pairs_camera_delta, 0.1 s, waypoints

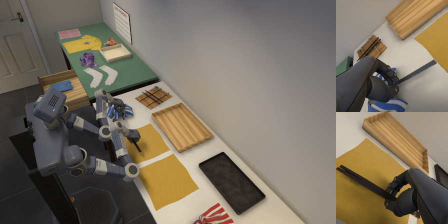R -241 205 1701, 0 75 66, 87 -33 38, 11, tips 15 31 124, 24 57 125, 6 57 125, -10 43 56, -22 42 51. L -377 -2 1887, -1 75 66, -86 33 -38, 5, tips 15 -35 124, 24 -55 126, 6 -56 126, -11 -43 56, -22 -42 51. Base. Camera 2159, 0 -75 -66

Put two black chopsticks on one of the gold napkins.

R: position x=-1 y=+10 z=+13 rotation rx=-0.3 ry=-0.3 rz=-0.4 grip=-11 thumb thumb_x=+2 thumb_y=+14 thumb_z=-4 index index_x=-2 index_y=-8 index_z=-3 middle middle_x=+0 middle_y=-7 middle_z=-3 ring ring_x=+0 ring_y=+0 ring_z=+0 little little_x=+0 little_y=+0 little_z=+0 | L: position x=+0 y=+0 z=+0 rotation rx=-0.1 ry=-0.6 rz=-0.4 grip=-5 thumb thumb_x=+3 thumb_y=-16 thumb_z=-6 index index_x=-3 index_y=+9 index_z=-4 middle middle_x=-1 middle_y=+9 middle_z=-4 ring ring_x=+1 ring_y=+1 ring_z=+0 little little_x=+0 little_y=+0 little_z=+0 | base forward=+0 left=+0 turn_left=+0.0
